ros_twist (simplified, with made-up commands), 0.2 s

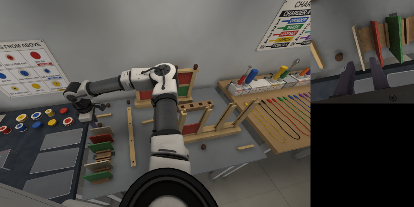R 530 421 885, -1 0 -100, -90 -43 0, 28. Base. Head 14 48. Camera 247 19 1453, 65 16 -74, 24 -97 0

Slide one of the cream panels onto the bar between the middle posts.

twist: {linear: {x: -0.009, y: 0.022, z: -0.015}, angular: {x: 0.00, y: 0.00, z: 0.00}}
gripper: {position: 0.028}
cmd_vel: {linear: {x: 0.000, y: 0.000}, angular: {z: 0.00}}
head: {pan: 0.00, tilt: 0.00}
